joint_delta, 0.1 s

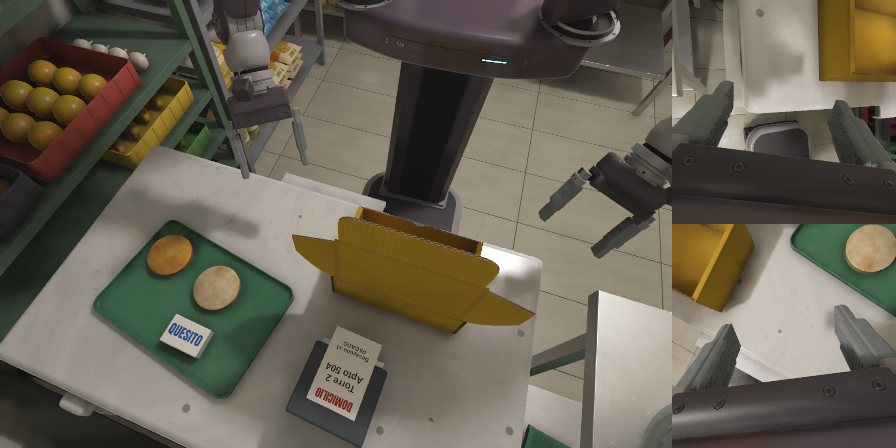R joints 30 11 47 111 103 34 18, 409 -251 157, 52 33 -79, 53 -85 -1, 94. L joints 35 18 46 112 101 36 35, 380 258 127, 47 -37 -80, -25 -93 28, 94. Torso joints 811. Base. Camera 770 -11 682, -46 -17 -87, -30 95 -3

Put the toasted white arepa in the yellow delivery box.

R474574477415533467553500 L500500500500499500501500 B500500500
